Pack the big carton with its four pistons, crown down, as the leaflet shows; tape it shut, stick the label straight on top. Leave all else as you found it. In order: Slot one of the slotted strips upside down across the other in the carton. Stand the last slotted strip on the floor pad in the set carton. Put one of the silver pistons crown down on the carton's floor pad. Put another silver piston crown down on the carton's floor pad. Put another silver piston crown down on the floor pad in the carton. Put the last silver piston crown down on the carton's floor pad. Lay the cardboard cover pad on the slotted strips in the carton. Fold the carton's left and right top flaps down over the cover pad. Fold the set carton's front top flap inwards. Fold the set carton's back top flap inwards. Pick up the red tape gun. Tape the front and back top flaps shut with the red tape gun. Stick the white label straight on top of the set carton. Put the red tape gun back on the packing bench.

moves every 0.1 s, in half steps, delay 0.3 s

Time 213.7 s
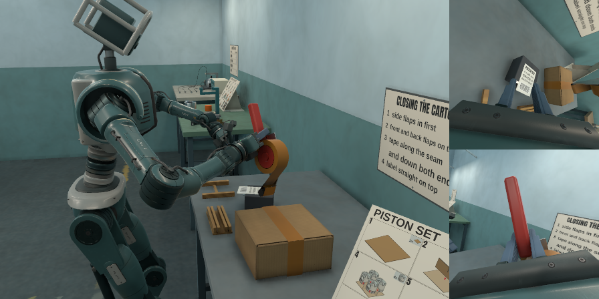C516 R533573564563477574560454434022e463579460 L514619636563563453501439420033e417569702

R483524427495516534500 L470512503468480499500
R483528425493516534500 L470512503466478499500
R483528425493516534500 L470512503466478499500
R483528425493516534500 L470510507468478501500
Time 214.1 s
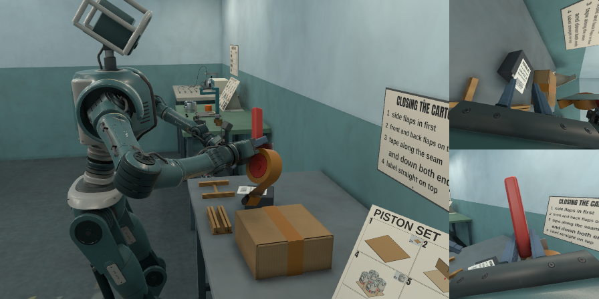C516 R529576547572493570565469430022e452567448 L509624634570549448510421439033e412572701

R481528425493516534500 L473508517474478501500
R481530423493516534500 L475504531480476503500
R479530423493516534500 L476500545484472505500
R479530421493516536500 L478496553488470506500
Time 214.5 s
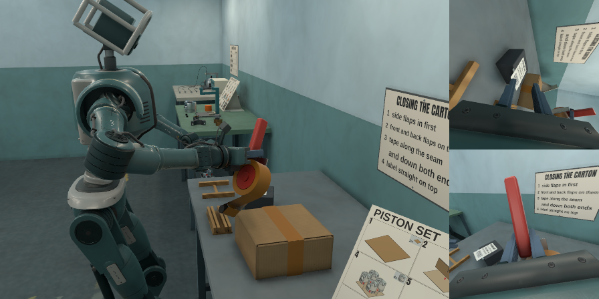C516 R525582531578515560562483423022e441554441 L502626635578537450518409462033e400579699

R477530423495516536500 L478496557490470506500
R475530425495516536500 L480494557490470506500
R475530423493516536500 L480494559490470506500
R473530421493516536500 L478494559492470506500e448522454
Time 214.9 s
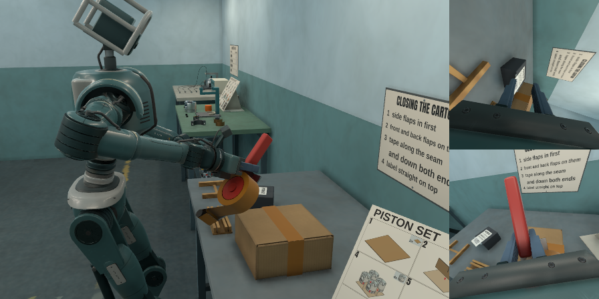C516 R520588514578537550555496417022e428543438 L498625645586535462527407477033e384586692

R473530423493516536500 L480496551492474504500e458520457
R473528423495516538500 L489498530494484502500e475514471
R473526427495516536500 Le494506488
R476524433493518534500
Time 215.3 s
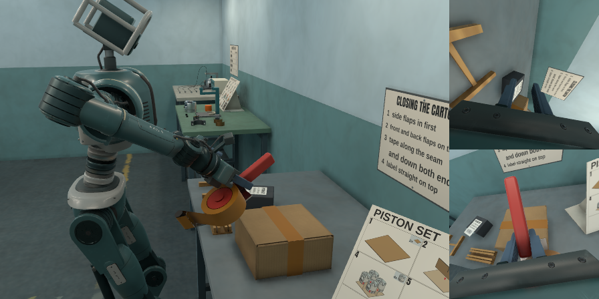C516 R515595498571558539544507410022e423526440 L493624657591537479536407490033e371591683

R480520445493520530500 L500500500
R487510462495524524500
R493502480495528518500
R498498488492532514500
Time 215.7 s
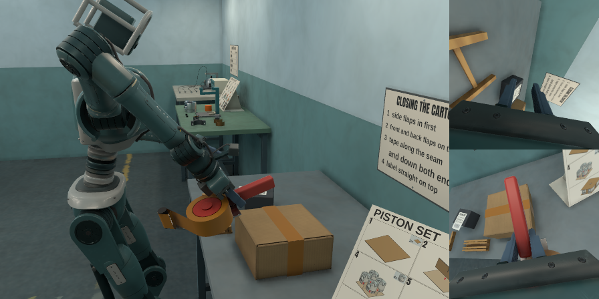C516 R510600483559576529529514405022e430503451 L492624660591537483536407493033e368592679

R498496492490532512500
R498496494492532512500
R498494496494532512500
R498496496494532512500e517488519
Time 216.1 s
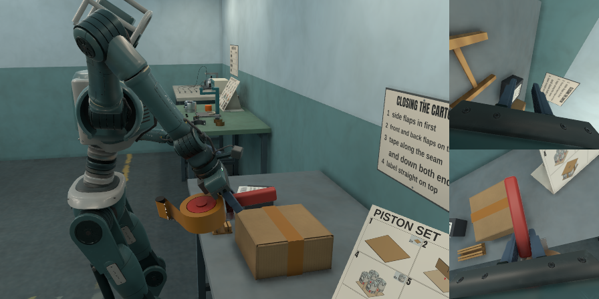C516 R509601479554583514507513401022e436495459 L492624660591537483536407493033e368592679

R498494496492532512500
R496496496492532512500e514500508
R498496496492532512500e512508498
R496496496494532512500e514512496
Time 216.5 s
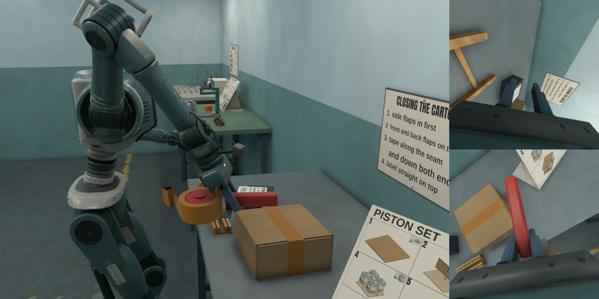C516 R509600478548588499482508402022e439492463 L492624660591537483536407493033e368592679

R496496496494528510500e514508498
R498496498496516506500
hold
R498498500500500502500
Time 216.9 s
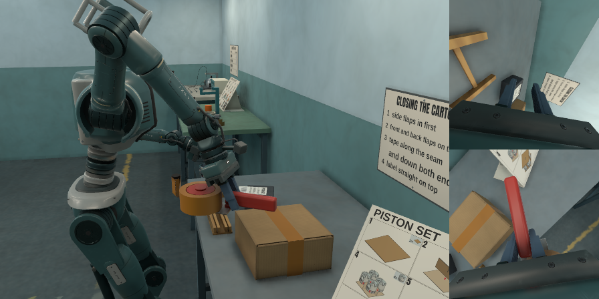C516 R508599477539591484458502409022e442494463 L492624660591537483536407493033e368592679

R498498500
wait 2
B500496500
B500491501
B500485502
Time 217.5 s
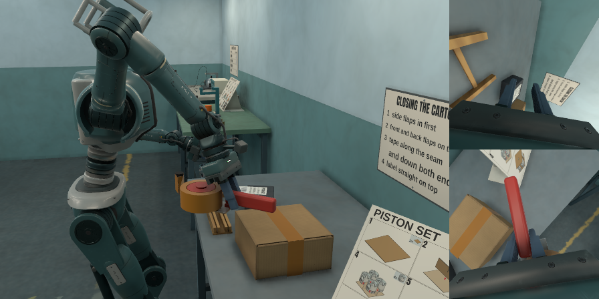C516 R508599476537591481454500411022e443494462 L492624660591537483536407493033e368592679

B500479502
B500474502
B500471502
B500468503
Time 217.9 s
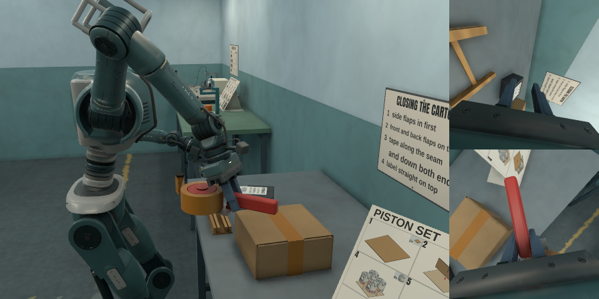C516 R509599472537591481455500411022e444494459 L492624656591537483536407493033e368592676

B500465504
B500464504
B500464503
B500465503
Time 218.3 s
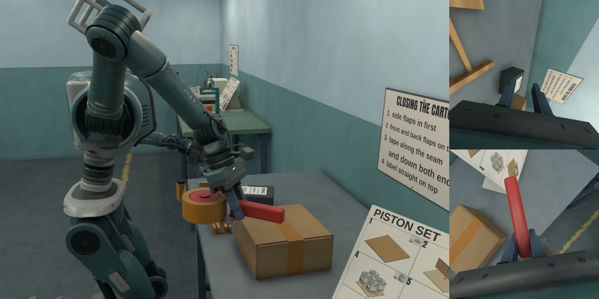C516 R511599460537591482455500410022e446494447 L493624644591537484537407494033e369592663

B500468503
B500470503
B500475502
B500479502
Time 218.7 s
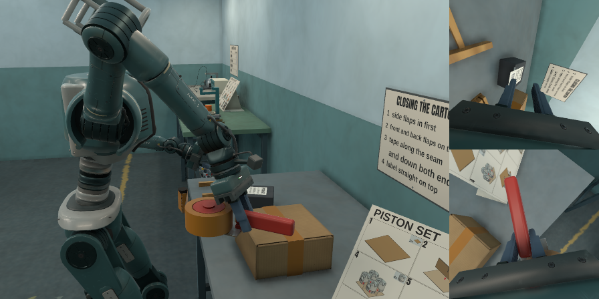C516 R515599446537591482456500410022e450494433 L495624629592537485537407494033e370592648

R498498502500502502500 B500485501
B500490501
hold
hold
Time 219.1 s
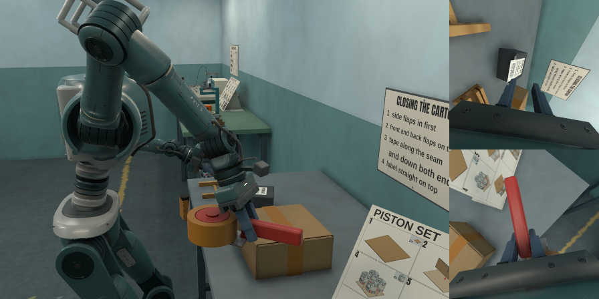C516 R517599437537591482457500410022e452494422 L496624619592537485537407494033e371592636

hold
L506538496
R500498500 L512572490
R500498500 L522568491
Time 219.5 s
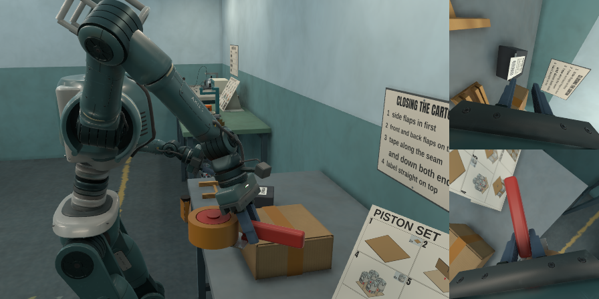C516 R517599435537591482456500410022e453494419 L496624618592537485537407494033e371593634

L526544493
L518520495
hold
hold
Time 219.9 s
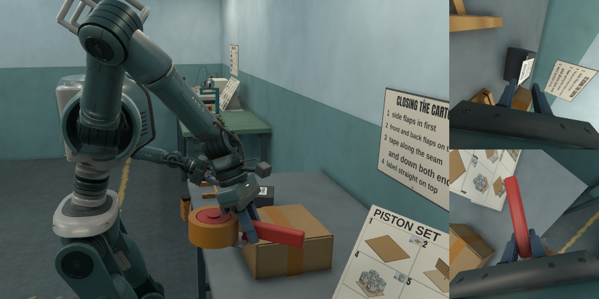C516 R517599435537591482456500410022e453494419 L499636616592537485536407494033e375597632

hold
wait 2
L526514497
L550530492
L556530490e554532494
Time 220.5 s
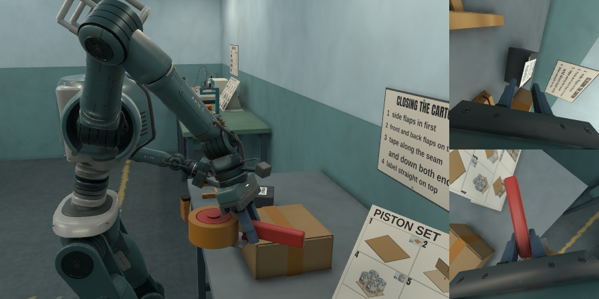C516 R517599435537591482456500410022e453494419 L501638616592537485537407494033e377600631

L548522492
L542512495
L536508495
L522504495
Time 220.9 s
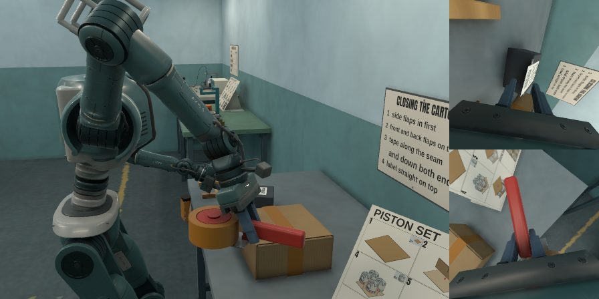C516 R517599435537591482456500410022e453494419 L510643614592537485536407494033e385605629

hold
hold
L498500502500500500467
hold
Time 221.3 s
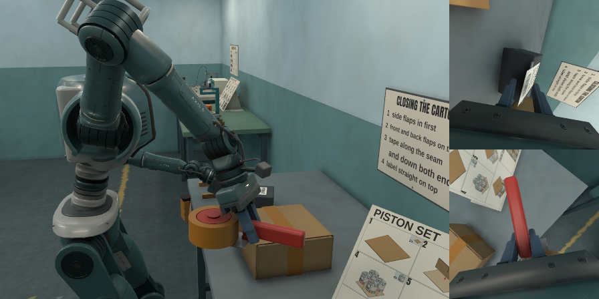C516 R517599435537591482456500410022e453494419 L517644613592537485537407494033e393608628

L500500500
hold
hold
hold
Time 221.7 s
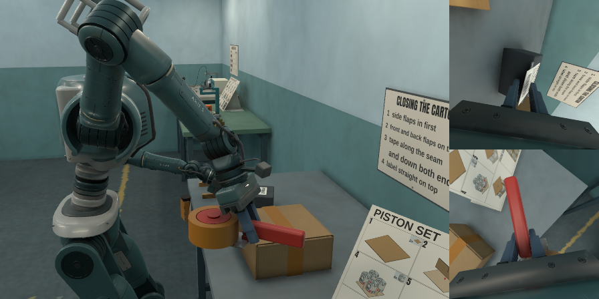C516 R517599435537591482456500410022e453494419 L517644613592537485537407494017e393608628

hold
hold
hold
L492506502
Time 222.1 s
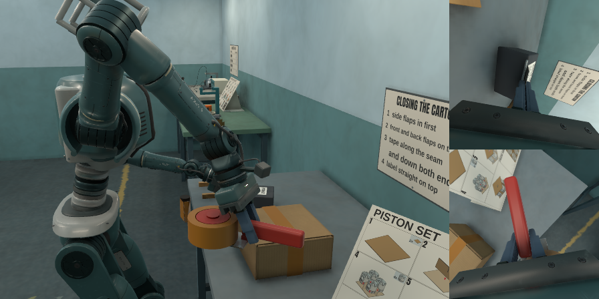C516 R517599435537591482456500410022e453494419 L517642613593534485534406494000e392608628

L488490502
L482472503
L480452503
L484444503500500502500e482486509
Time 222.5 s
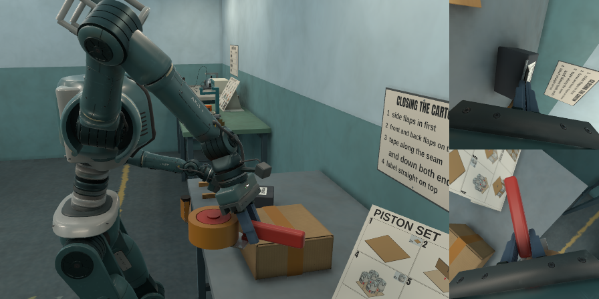C516 R518599435537591482456500410022e453494419 L517641613592535485535406494000e392608628

L488438500e484482513
L490434490500506502500e491480520
L493438476500512500500e503478528
L504448450502524500500
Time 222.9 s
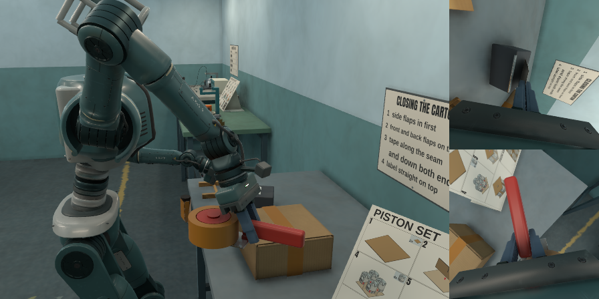C516 R517599435537591482456500410022e453494420 L513631614592537486537407494000e388607629

L515454423502534502500
L521466407502538504500
L522476399502538502500e573484533
L520480397502540502500
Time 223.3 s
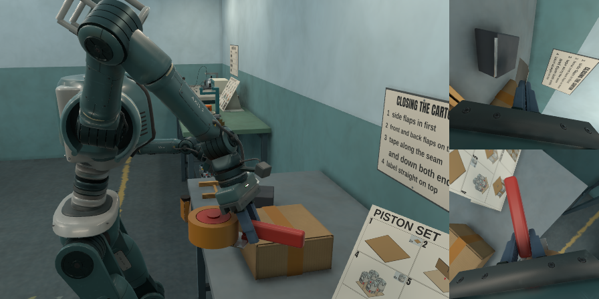C516 R517599435537591482456500410022e453494419 L512619606589538474537408488000e389601635

L520484397502540502500
L520488397500540502500
L518488397500540502500
L518490397502540504500
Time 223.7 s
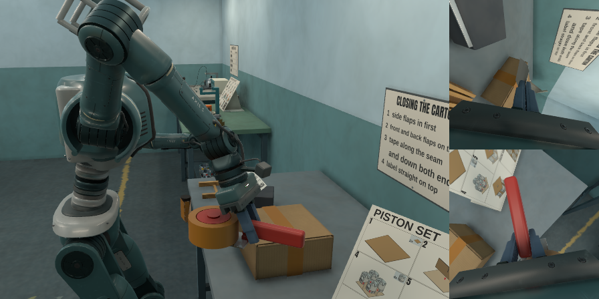C516 R517599435537591482456500410022e453494419 L517613581575541449533409475000e408598642

L518492397502540504500
L518492397502540502500
L518494399502538502500
L516498399502538502500
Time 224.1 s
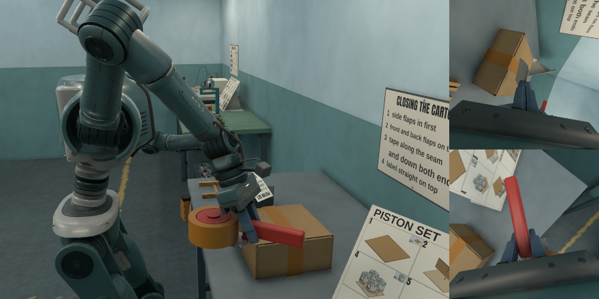C516 R517599435537591482456500410022e453494419 L521611562559543432527410466000e422601638

L517502403502538502500
L515510409502536502500
L513514421502532502500
L506510454502520502500
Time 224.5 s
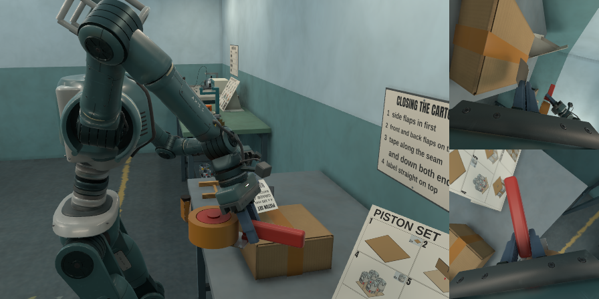C516 R517599435537591482456500410022e453494419 L525611540536545419518411458000e441603627

hold
L500500502
hold
hold
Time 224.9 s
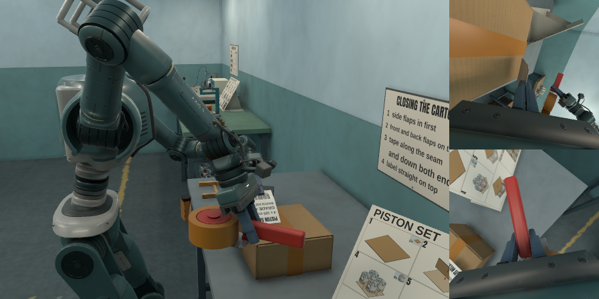C516 R517599435537591482456500410022e453494419 L527613527519547414511412454000e455601615

hold
L500514500
L500526502
L498532504
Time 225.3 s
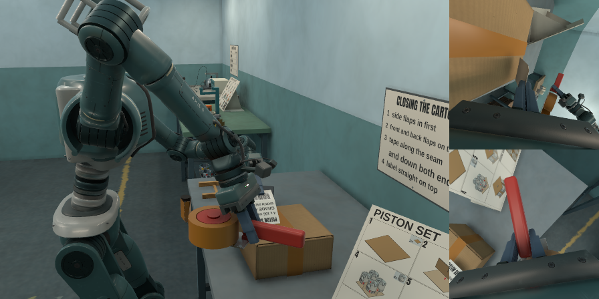C516 R517599435537591482456500410022e453494419 L527613527519547414511412454000e455601615

L496530506
L496528512
L497526516
L497528516
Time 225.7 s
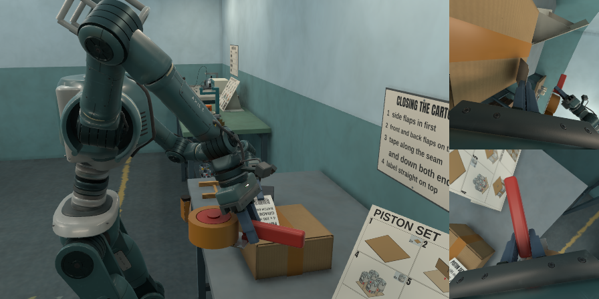C516 R517599435537591482456500410022e453494419 L527618527519547414511412454000e453603614

L496528514
L498526510
L498524506
L498522502
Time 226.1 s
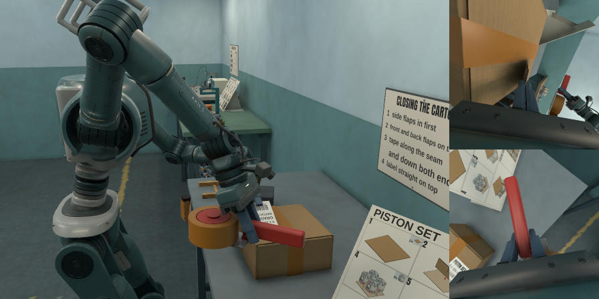C516 R517599435537591482456500410022e453494419 L526624530519547414511412454000e451604615

L498522502500500500511
hold
L500504502
hold
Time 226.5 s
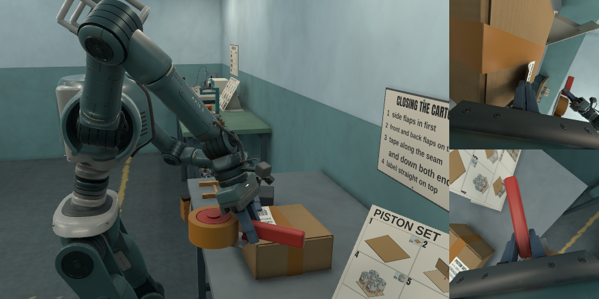C516 R517599435537591482456500410022e453494419 L526629531519547414511412454001e449605615

hold
hold
L498500504
L495496518
